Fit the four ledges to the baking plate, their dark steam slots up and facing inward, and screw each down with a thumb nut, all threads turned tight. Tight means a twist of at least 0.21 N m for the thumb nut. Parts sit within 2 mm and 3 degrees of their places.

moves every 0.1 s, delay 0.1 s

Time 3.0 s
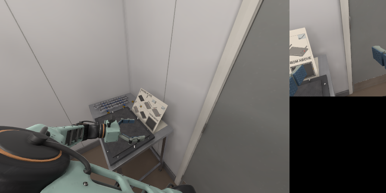C531 R489611345586536537543488411138e461532259 E485531

hold
E510508
E535528
E566552
E589570
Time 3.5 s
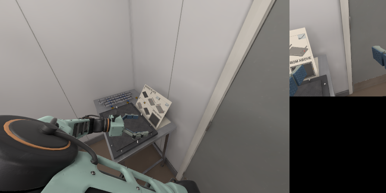C535 R498610346589536530536488408138e464531262 E489534

E592572
E573557
hold
hold
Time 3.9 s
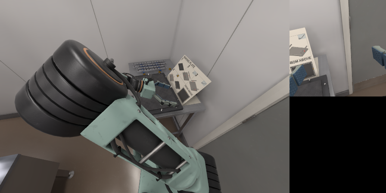C551 R539604341593536497501488401138e478525274 E510550

hold
hold
hold
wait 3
B500503499
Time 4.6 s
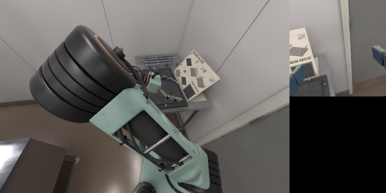C553 R544603339593536493497488401138e479524275 E512552

B500506497
B500510496
B499513495
B499517493
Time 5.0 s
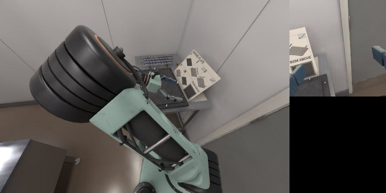C553 R544604339593536493497488401138e479524275 E512552

B499520491
B500523491
B500525490
B499528488
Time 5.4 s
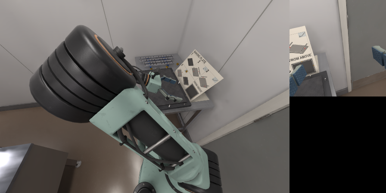C553 R544603339593536493497488401138e481524274 E512552

B499531487
B499532487
B499533486
B499536485
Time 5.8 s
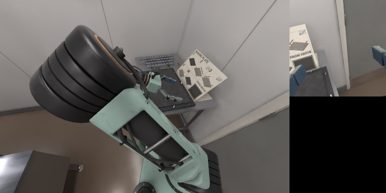C553 R544604339593536493497488401138e479524275 E512552

B499537485
B499539484
B499539483
B499540483
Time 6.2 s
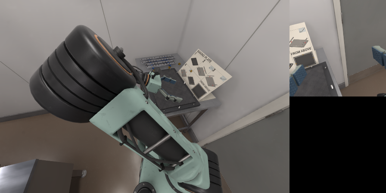C553 R544603339593536493497488401138e481524274 E512552

B499539484
B499538484
B500538484
B500537485
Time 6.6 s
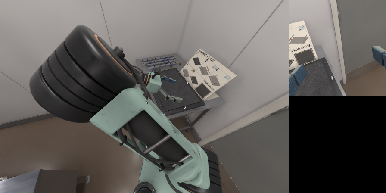C553 R544603339593536493497488401138e479524275 E512552

B499536485
B499534485
B499533486
B499531487
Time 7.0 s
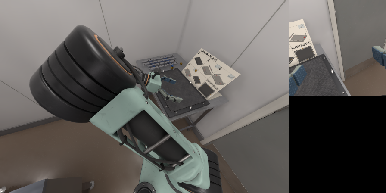C553 R544603339593536493497488401138e479524275 E512552

B499529488
B499526489
B499524490
B499521492
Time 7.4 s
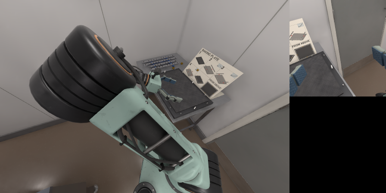C553 R544603339593536493497488401138e481524274 E512552

B500518493
B500515494
B500511495
B500507497
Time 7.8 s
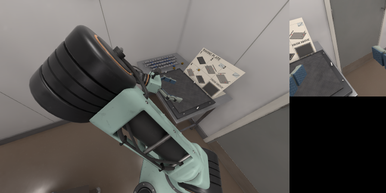C553 R544603339593536493497488401138e480524275 E512552

B500504498
B500502498
B500503496
B501506491
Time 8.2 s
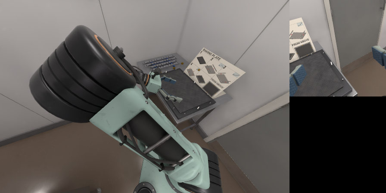C553 R544603339593536493497488401138e479524275 E512552

B501510484
B502514478
B503518473
B504521469
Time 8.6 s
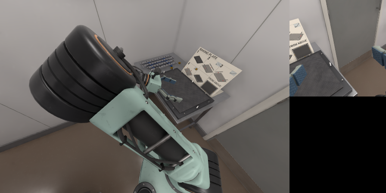C553 R544603339593536493497488401138e479524275 E512552

B504524464
B505527460
B505529456
B506531452
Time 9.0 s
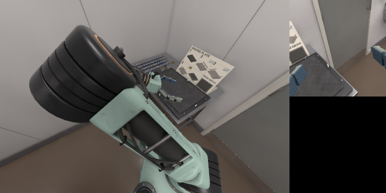C553 R544603339593536493497488401138e480524273 E512552

B506533449
B507535446
B507536445
B508537443
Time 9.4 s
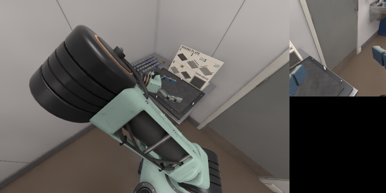C553 R544603339593536493497488401138e479524275 E512552

B508538442
B508538442
B507538441
B507538441
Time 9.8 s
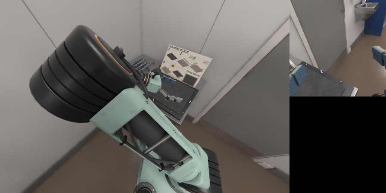C553 R544603339593536493497488401138e481524273 E512552

B507538442
B508537443
B507535446
B507533449
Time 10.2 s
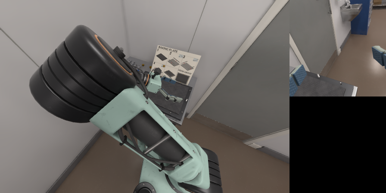C553 R544604339593536493497488401138e479524275 E512552

B506531453
B505529455
B504526459
B504524463
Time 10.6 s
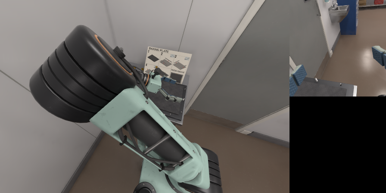C553 R544603339593536493497488401138e480524273 E512552

B504521468
B503518473
B503514478
B502511483
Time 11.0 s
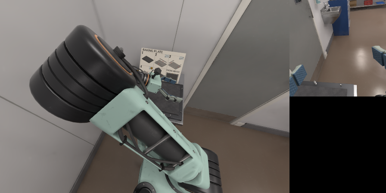C553 R544604339593536493497488401138e480524274 E512552

B501508489
B500504494
hold
hold
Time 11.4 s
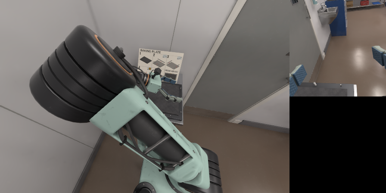C553 R544603339593536493497488401138e479524275 E512552

hold
hold
hold
B500502500
B501505500
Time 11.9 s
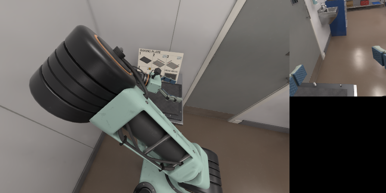C553 R544604339593536493497488401138e479524275 E512552

B502508500
B503511500
B503514500
B504517500
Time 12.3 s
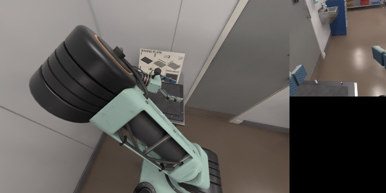C553 R544604339593536493497488401138e479524275 E512552

B505520499
B505523499
B505525500
B506527500
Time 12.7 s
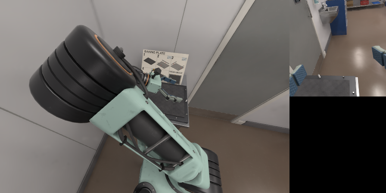C553 R544603339593536493497488401138e480524275 E512552

B507530500
B507532500
B508533500
B508535499
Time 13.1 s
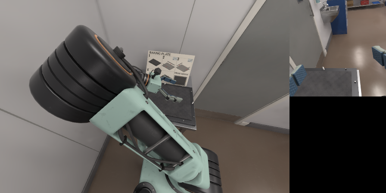C553 R544603339593536493497488401138e479524275 E512552

B508536499
B508537499
B509539500
B509539500
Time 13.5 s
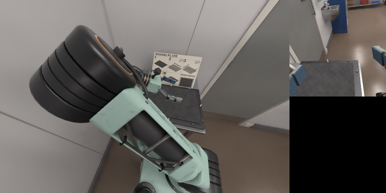C553 R544603339593536493497488401138e479524275 E512552

B509540500
B509539499
B509540499
B509539500
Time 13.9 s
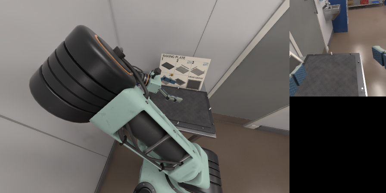C553 R544603339593536493497488401138e481524274 E512552

B509538500
B509537500
B508537499
B508535499
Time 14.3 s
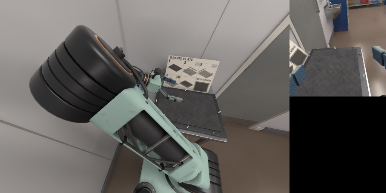C553 R544604339593536493497488401138e481524274 E512552

B508533500
B507532500
B506530500
B506527499
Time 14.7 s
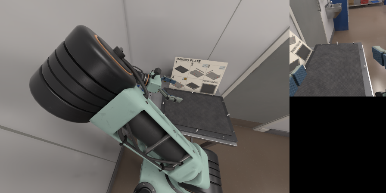C553 R544603339593536493497488401138e480524275 E512552

B506525500
B505523500
B505520500
B504517499
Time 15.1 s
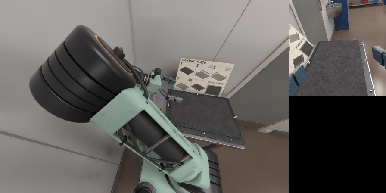C553 R544603339593535493497488401138e480524275 E512552

B503514500
B502511500
B502508500
B501505500
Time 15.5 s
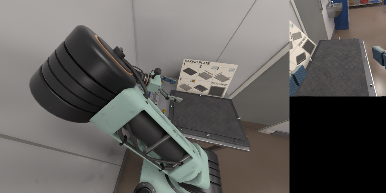C553 R544603339593536493497488401138e480524275 E512552

hold
hold
hold
hold
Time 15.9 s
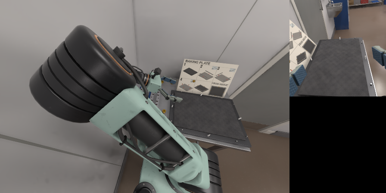C553 R544603339593536493497488401138e479524275 E512552

hold
hold
R499504502502500502500
R495514508507501506500e510494506
R490524514513502512500e519489512
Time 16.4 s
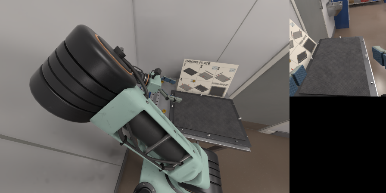C553 R543606341592539495497493400138e481523276 E512552

R483531520519504518500e527485513
R474532524523507523500e534482513
R466528527526509527500e538480510
R461519529527511528500e539480505
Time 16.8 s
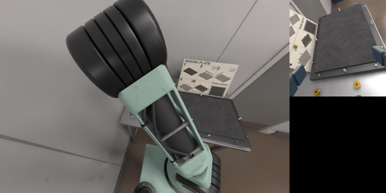C553 R532619351575566504485523404138e494517281 E512552

R461509527525512527500e537482501
R465500524520511523500e532486498
R474496518514508517500e523490497
R485497510508504510500e513494497
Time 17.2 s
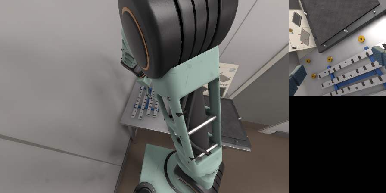C553 R518620361552584517459542419138e506511282 E512552

Re506496498
R499500500501500501500
hold
hold
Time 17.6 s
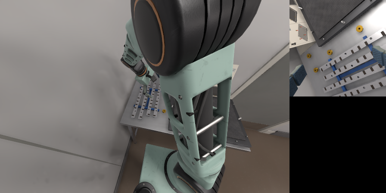C553 R516620362549585519457543421138e507510281 E512552

hold
R499502501501501501500
R496506504503504504500
R492512507505508508500e506501508
R489517509508512512500e510501511
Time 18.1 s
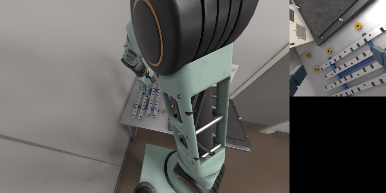C553 R514623363545587520450543425138e508511283 E512552

R485520512510516515500e512501512
R480521514512519519500e514502513
R477519516512522522500e517501513
R475517517512524524500e519501514
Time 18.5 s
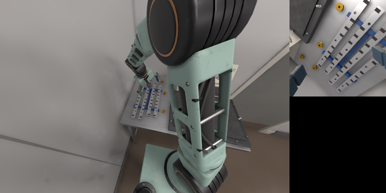C553 R506631369528593524421536451138e514512289 E512552

R474514518511525525500e521501513
R474510518510526526500e522502512
R474504518508526526500e523501510
R477499517507523525500e521501508
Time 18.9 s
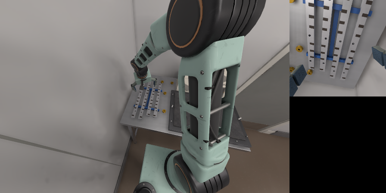C553 R495636377504595532401507490138e522513294 E512552

R480496516506520522500e519500506
R485494513504516518500e517500505
R490495510502511513500e512501503
R494497506501507508500e508501501
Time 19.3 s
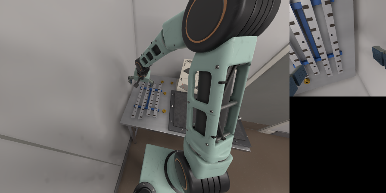C553 R489634383488591539403481515138e528513296 E512552

R497499502501503504500e504500500
hold
R500500500
hold
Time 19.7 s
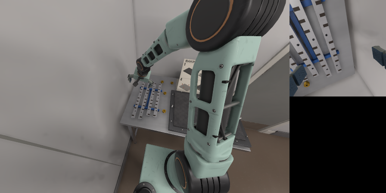C553 R488633384486591540404477518138e529513296 E512552

R500501500500500500460
R500505501497500499460
R499512502494499497460
R498519505490499496460
R498523506488500496460
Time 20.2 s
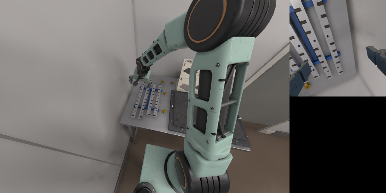C553 R488636384487592536404480518115e529515300 E512552

R498526507486500495460
R497526506486500495460
R498526505487500495470
R499525503488500495500
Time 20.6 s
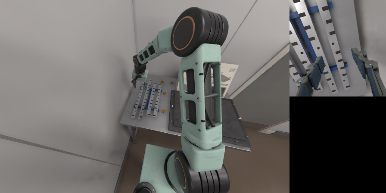C553 R487646387494598516403491521057e527526313 E512552

R499519501490500496500
R500513500493500498500
R501507500497500499500
R500503500
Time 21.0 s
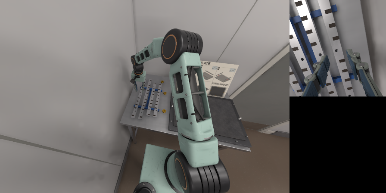C553 R487655387500600500402500522041e524538323 E512552

hold
hold
hold
R501510501
